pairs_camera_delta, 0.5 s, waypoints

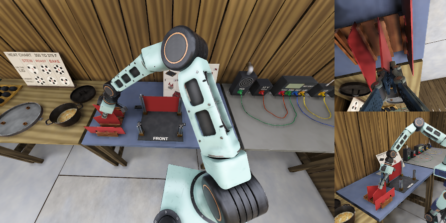R -374 23 717, -52 45 72, -3 84 -55, 2. Head 11 54. Camera 729, 0 -59 -81

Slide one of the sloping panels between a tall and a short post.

position x=+34 y=-38 z=-51 rotation rx=-0.2 ry=-3.9 rz=-5.5 grip=-2
